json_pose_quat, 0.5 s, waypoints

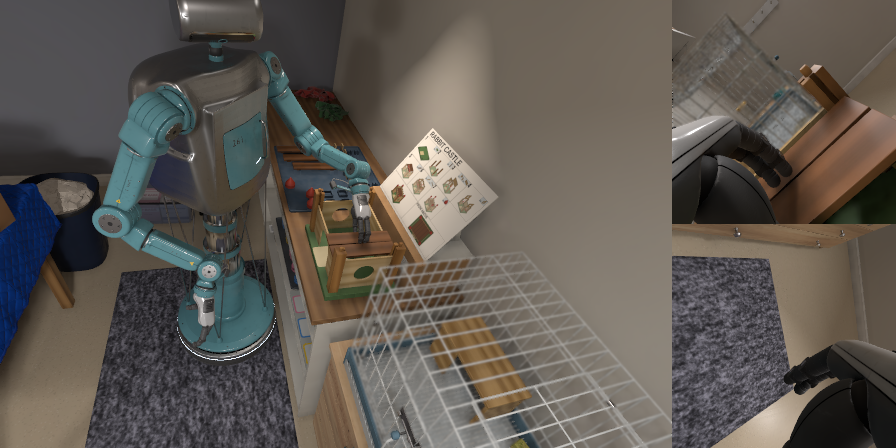R 156 -361 732, -53 -18 -83, 74 -57 -35, 96, tips 15 -12 123, 21 106 124, 4 106 125. L 523 56 974, 18 -21 -96, -57 77 -27, 54, tips 14 -13 124, 21 -82 125, 4 -82 125. Base. Camera 678 -838 1774, -20 73 -65, 91 38 15
{"right": {"position": [0.156, -0.361, 0.732], "rotation": [0.051, -0.838, -0.459, 0.289], "gripper": 0.096, "thumb": [0.015, -0.012, 0.123], "index": [0.021, 0.106, 0.124], "middle": [0.004, 0.106, 0.125]}, "left": {"position": [0.523, 0.056, 0.974], "rotation": [0.055, -0.312, 0.940, -0.128], "gripper": 0.054, "thumb": [0.014, -0.013, 0.124], "index": [0.021, -0.082, 0.125], "middle": [0.004, -0.082, 0.125]}, "base": [0.000, 0.000, 0.000]}

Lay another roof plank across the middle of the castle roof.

{"left": {"position": [0.525, 0.053, 0.974], "gripper": 0.056, "thumb": [0.015, -0.011, 0.124], "index": [0.021, -0.081, 0.125]}}
